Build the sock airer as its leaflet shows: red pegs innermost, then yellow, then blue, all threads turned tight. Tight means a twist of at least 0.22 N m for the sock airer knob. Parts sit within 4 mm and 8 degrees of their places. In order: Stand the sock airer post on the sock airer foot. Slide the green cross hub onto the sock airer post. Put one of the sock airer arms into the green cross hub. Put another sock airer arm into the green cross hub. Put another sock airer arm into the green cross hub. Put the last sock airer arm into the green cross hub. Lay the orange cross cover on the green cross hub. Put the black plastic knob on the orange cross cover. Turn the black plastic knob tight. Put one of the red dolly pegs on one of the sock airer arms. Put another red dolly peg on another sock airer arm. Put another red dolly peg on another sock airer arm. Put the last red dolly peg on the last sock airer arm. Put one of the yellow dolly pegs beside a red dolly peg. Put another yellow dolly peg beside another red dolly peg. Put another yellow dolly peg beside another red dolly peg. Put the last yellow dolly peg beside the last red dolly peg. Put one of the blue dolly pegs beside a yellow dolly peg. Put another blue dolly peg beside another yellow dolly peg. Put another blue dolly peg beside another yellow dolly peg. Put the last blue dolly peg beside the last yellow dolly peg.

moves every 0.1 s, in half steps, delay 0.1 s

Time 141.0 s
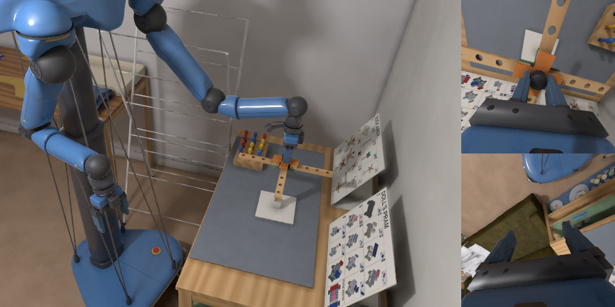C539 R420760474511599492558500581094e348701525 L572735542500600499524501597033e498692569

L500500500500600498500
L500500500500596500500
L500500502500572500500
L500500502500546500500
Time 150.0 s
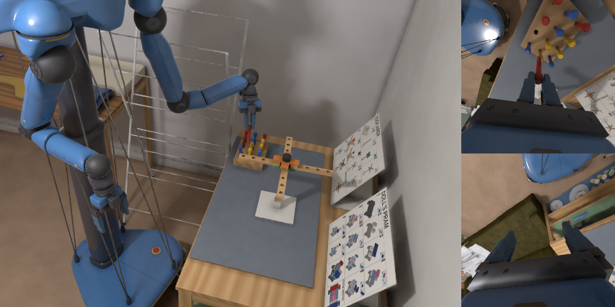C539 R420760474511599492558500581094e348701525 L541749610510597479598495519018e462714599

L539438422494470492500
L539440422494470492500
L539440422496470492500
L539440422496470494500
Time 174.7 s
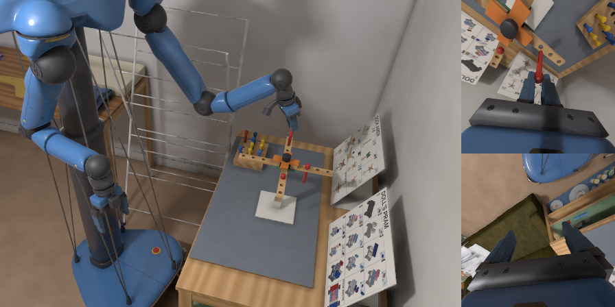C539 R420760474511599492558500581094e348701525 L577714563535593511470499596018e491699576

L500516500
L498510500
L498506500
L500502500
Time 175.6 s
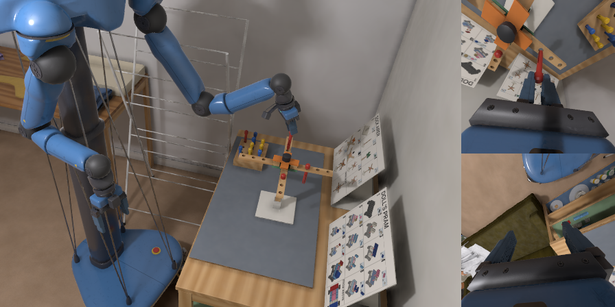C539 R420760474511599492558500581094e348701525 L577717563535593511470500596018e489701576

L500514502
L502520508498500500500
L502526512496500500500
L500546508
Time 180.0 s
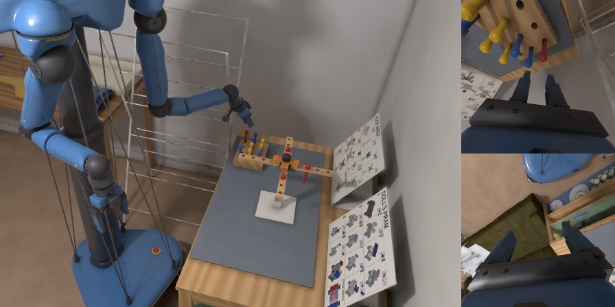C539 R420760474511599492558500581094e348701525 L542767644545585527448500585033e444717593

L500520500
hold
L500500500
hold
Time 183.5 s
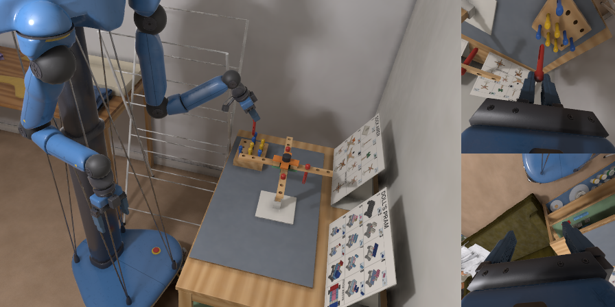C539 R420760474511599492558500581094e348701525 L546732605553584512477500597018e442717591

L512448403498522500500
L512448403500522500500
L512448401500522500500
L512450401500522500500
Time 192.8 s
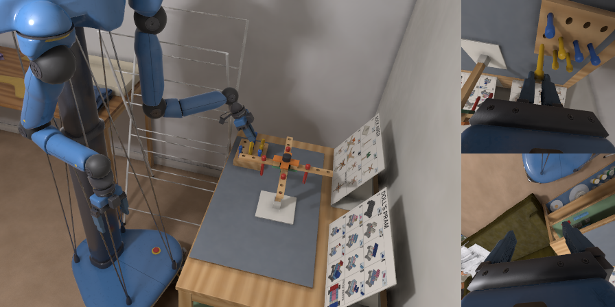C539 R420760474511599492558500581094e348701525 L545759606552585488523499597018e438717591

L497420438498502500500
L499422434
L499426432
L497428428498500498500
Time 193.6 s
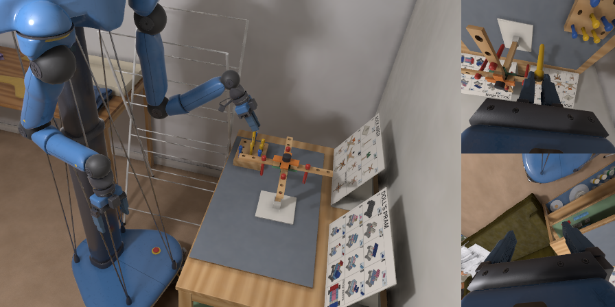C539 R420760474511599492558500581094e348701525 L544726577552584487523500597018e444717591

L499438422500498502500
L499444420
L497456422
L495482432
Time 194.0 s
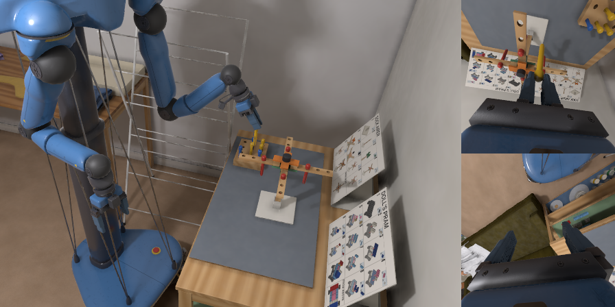C539 R420760474511599492558500581094e348701525 L543712560552585488522500597018e456715586

L498506448
L499522470
L498528488
L500524498
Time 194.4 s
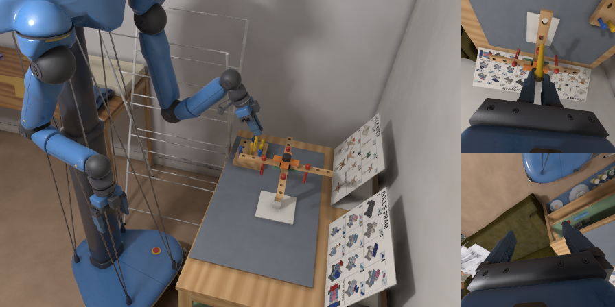C539 R420760474511599492558500581094e348701525 L543712548552585488522500597018e458714582

L500516500
L500510500
L500506500
hold
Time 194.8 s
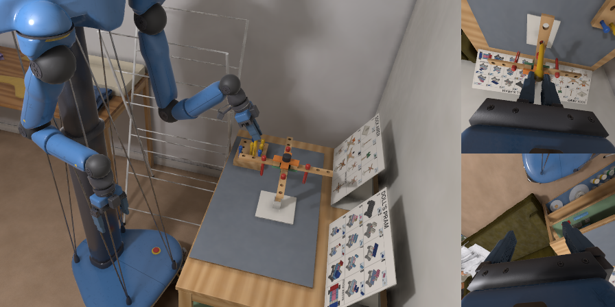C539 R420760474511599492558500581094e348701525 L543716548552585488522500597018e455715583

hold
hold
L500504500
L500508500
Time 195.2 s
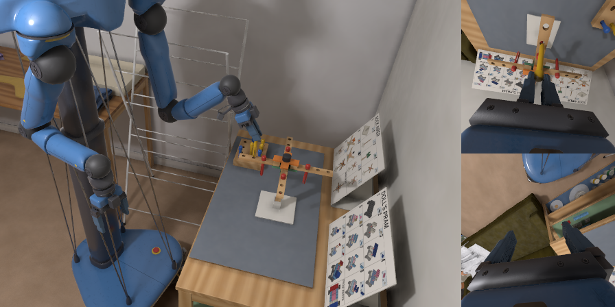C539 R420760474511599492558500581094e348701525 L543716548552585488523500597018e455715583

L498512500
L498514500
L492520502500498496500
L486528503
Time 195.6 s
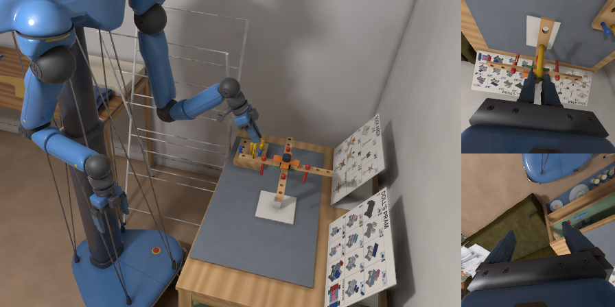C539 R420760474511599492558500581094e348701525 L542719548552585488522500597018e454715584

L488546502498500498500
L494570502
L502582502500500502500
L504582502
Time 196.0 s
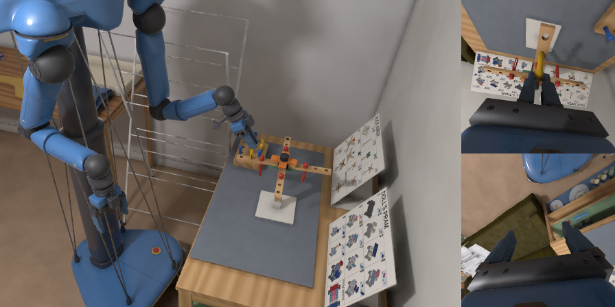C539 R419760474511599492558500581094e348701525 L540726548555583487522501598018e446716588

L504572500
L502556500
L500536502
L500522502
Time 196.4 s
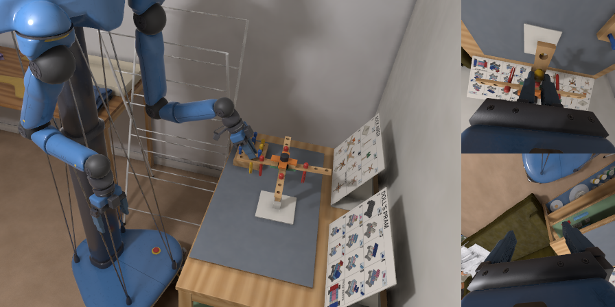C539 R420760474511599492558500581094e348701525 L541739548555583487522501598018e442717590

hold
hold
L508502500502500506500
L512492500502500508512
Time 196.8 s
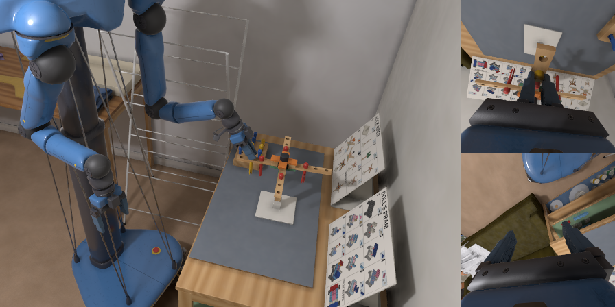C539 R420760474511599492558500581094e348701525 L541740548555583487522501598018e441717590

L512492500502500506500
hold
hold
hold
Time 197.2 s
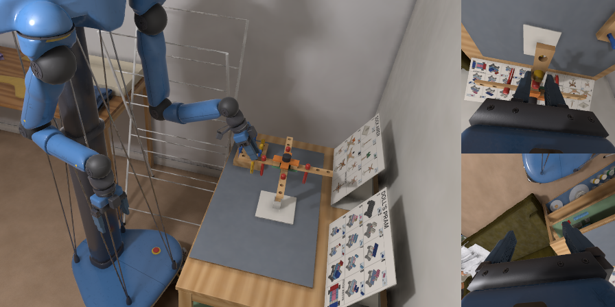C539 R420760474511599492558500581094e348701525 L543739548551585488522500598030e445717588

L498498500
L500496500
L500478500
L502458504
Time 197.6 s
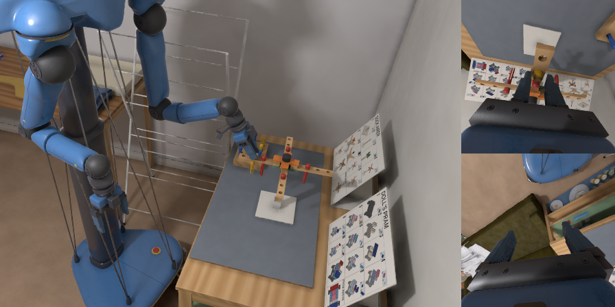C539 R420760474511599492558500581094e348701525 L542738548552585488522500598030e445717588

L503450530500500502500
L504456560500500504500
L505484582500500504500
L506514592502500506503
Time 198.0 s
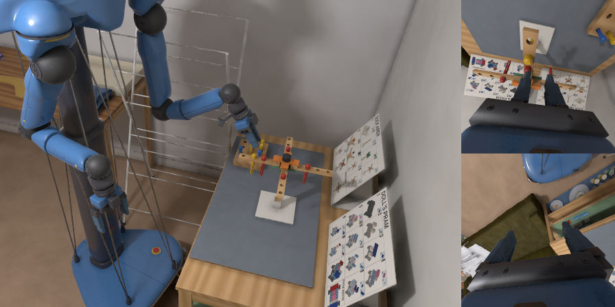C539 R420760474511599492558500581094e348701525 L543728556550586488522501598030e448716588

L506532596502500506500
L506540594502500506500
L506544592502500506500
L506546590502500506500
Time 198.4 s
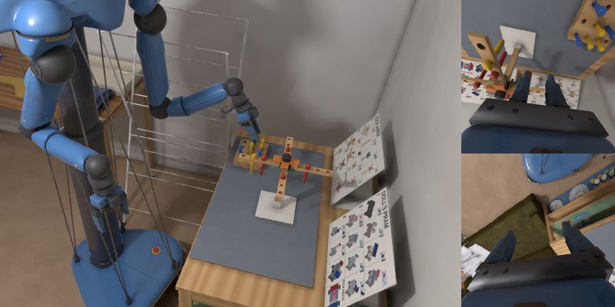C539 R420760474511599492558500581094e348701525 L544736577546588489522501597033e445717590

L506548588502500506500
L506548588502500506500
L504550588504500506500
L505554584504500506500
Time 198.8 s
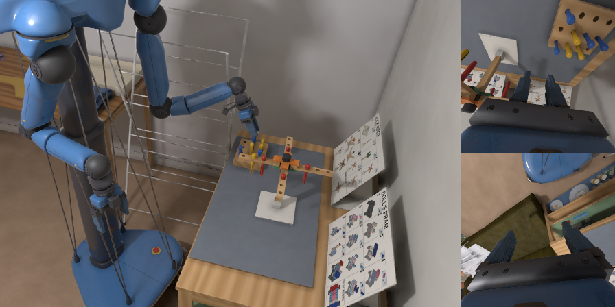C539 R420760474511599492558500581094e348701525 L546746597542590489523501597033e445717592

L505562580502500506500
L503566576502500506500
L502564560
L502562546502498502500
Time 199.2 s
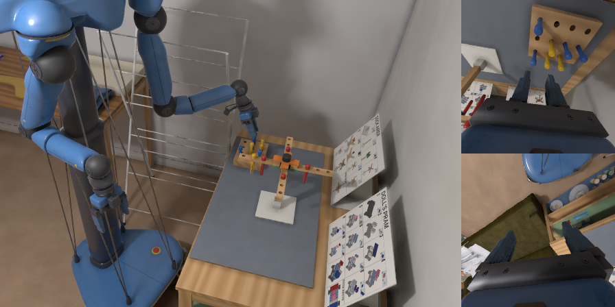C539 R420760474511599492558500581094e348701525 L547760614538592490523501597033e449716594

L501552528502498502500
L501542514
L500530506
L498520502
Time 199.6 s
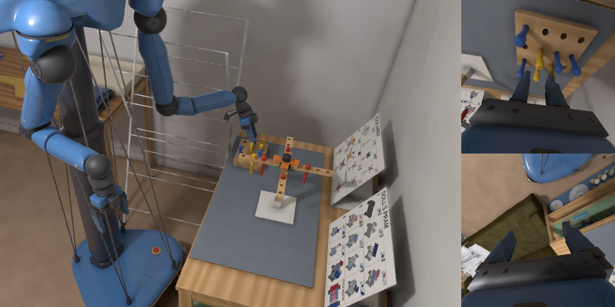C539 R420760474511599492558500581094e348701525 L547771620537593491523500597033e451716596

hold
L498504498
L500500498
hold
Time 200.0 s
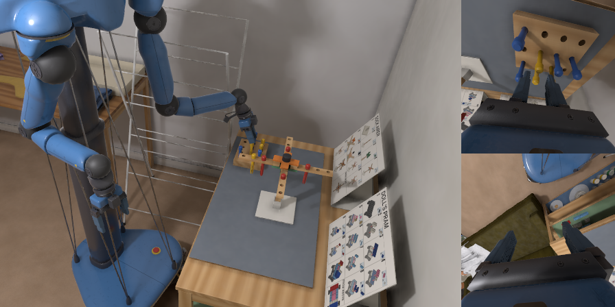C539 R420760474511599492558500581094e348701525 L547773620537592492523500597033e451716596

hold
hold
L500514500
L502526500500502502500
L502526500
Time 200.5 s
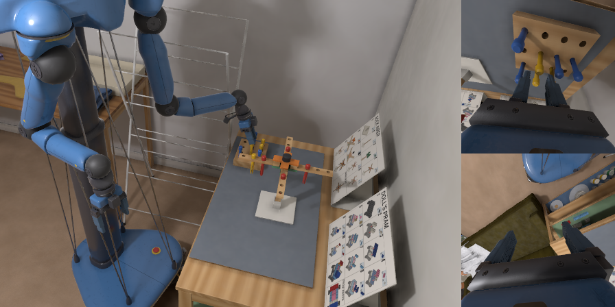C539 R420760474511599492558500581094e348701525 L547775619537593491523500597033e451716596

L500518500
L500512500
L500508500
L500504500
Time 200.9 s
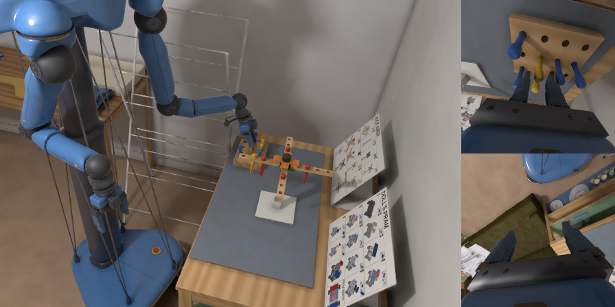C539 R420760474511599492558500581094e348701525 L547779620536593491523500597033e452716596

hold
hold
L500500500500500500467
hold
hold
L500500500
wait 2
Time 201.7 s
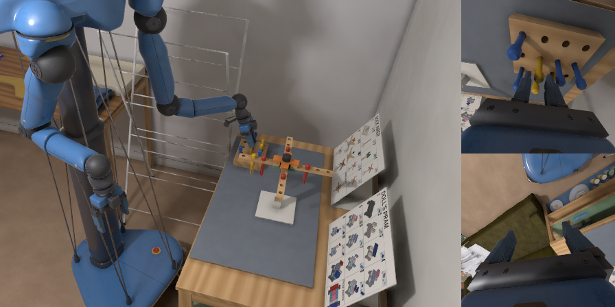C539 R420760474511599492558500581094e348701525 L547780619536593491523500597022e452716596

hold
hold
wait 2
L500474500
L500446500
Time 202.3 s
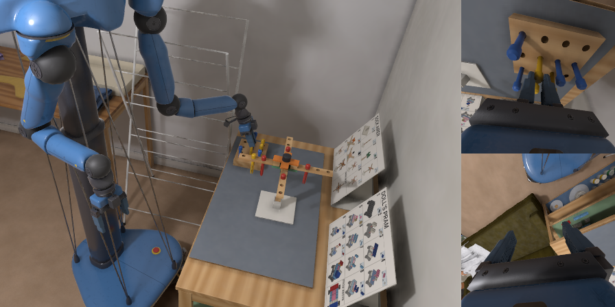C539 R420760474511599492558500581094e348701525 L547779619536593491523500597018e452716596

L504422496
L507406488
L517400473
L526402461
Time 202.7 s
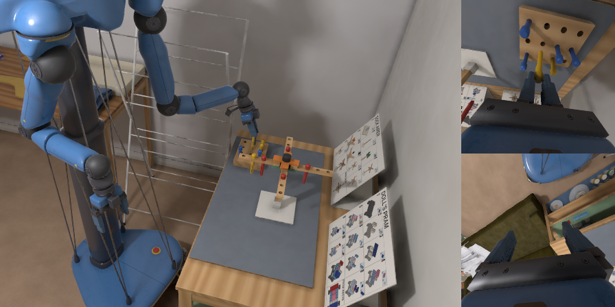C539 R420760474511599492558500581094e348701525 L548761618536593492523500597018e452716596

L536408450
L540414444
L542418440
L541420438
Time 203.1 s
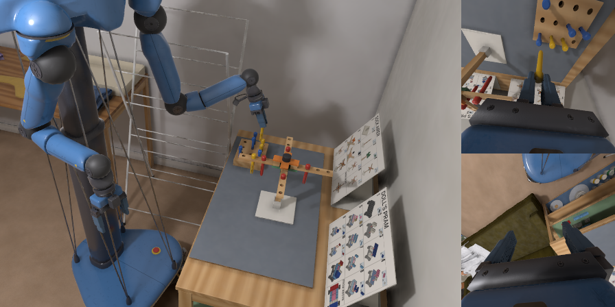C539 R420760474511599492558500581094e348701525 L556741607536593492523500597018e460714596

L543422436
L543424434
L545424432
L547428432500498500500
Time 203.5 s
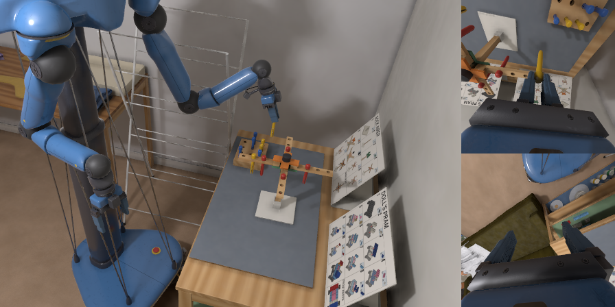C539 R420760474511599492558500581094e348701525 L566724592536593492523500597018e474710594

L547434430
L547444432
L540472440
L532500453
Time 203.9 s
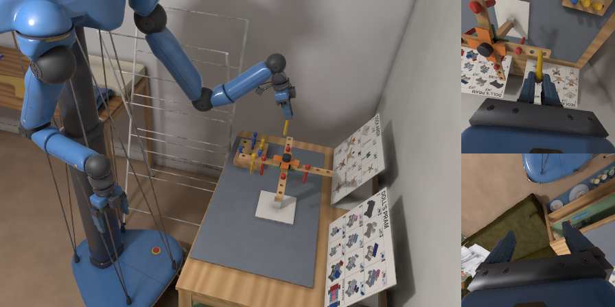C539 R420760474511599492558500581094e348701525 L576711577536593492522500597018e488703588

L519520471
L508526490
L500524498
L498516500
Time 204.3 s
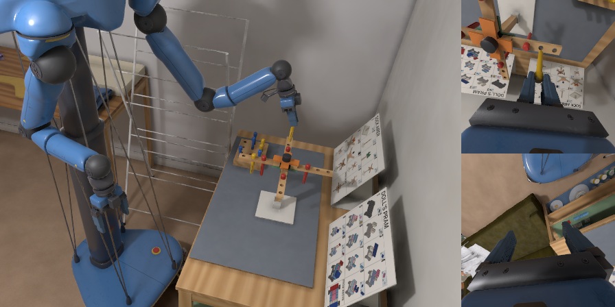C539 R420760474511599492558500581094e348701525 L580715572536593492522500597018e490701585

L500508500
L500504500
L500502500
hold
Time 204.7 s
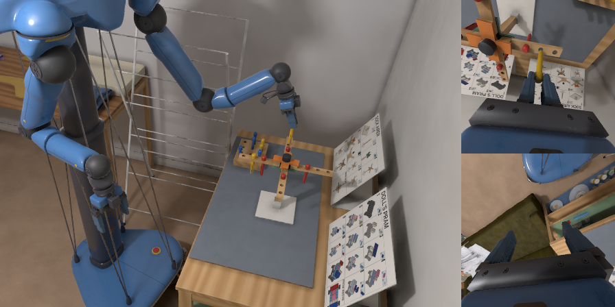C539 R420760474511599492558500581094e348701525 L580717572536593492522500597018e489702585

hold
L498506500
L498510500498498502500
L500512500
L500514502498500500500
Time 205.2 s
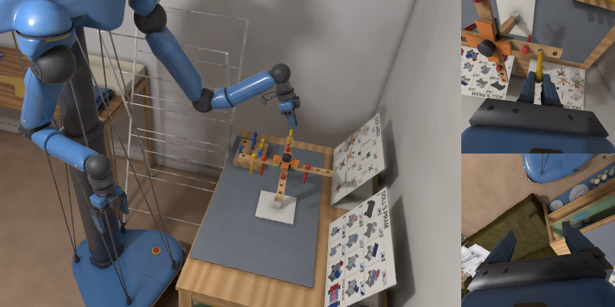C539 R420760474511599492558500581094e348701525 L579718572536593492522500598018e489702585

L500522510
L501530516496500498500
L500548510
L498570504498500502500
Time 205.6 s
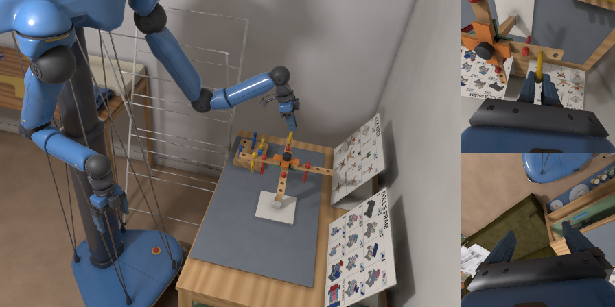C539 R420760474511599492558500581094e348701525 L580722574537592490522502598018e487703587

L500582500
L502584498
L500574498
L500558498
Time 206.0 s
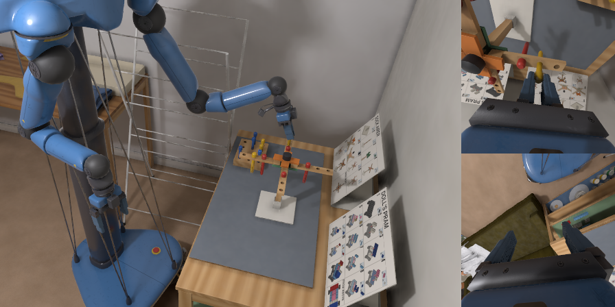C539 R419760474511599492558500581094e348701525 L580734574537592489522503598018e483706587

L498536500
L498522500
hold
hold
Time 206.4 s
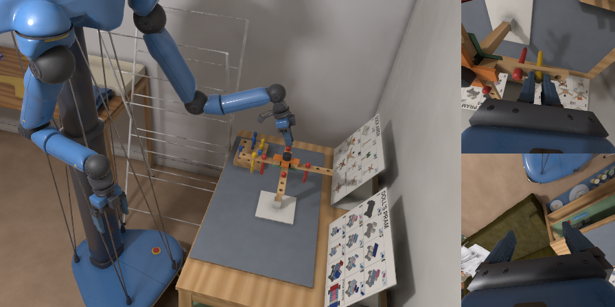C539 R420760474511599492558500581094e348701525 L580740574537592489522503598018e481707587

L498502494502500504500
L498492488506500504512
L500492490
hold
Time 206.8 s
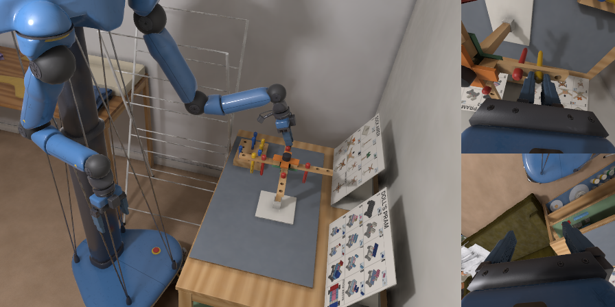C539 R420760474511599492558500581094e348701525 L579740573536593491522501598018e482706586

L498498498
hold
hold
L500496500
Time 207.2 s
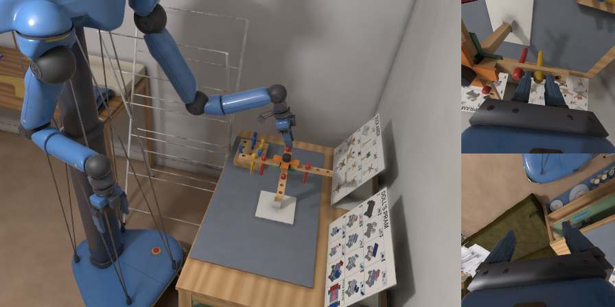C539 R420760474511599492558500581094e348701525 L579739572536593492522501598030e482706586

L500478500
L498460504
L491452528
L482460557
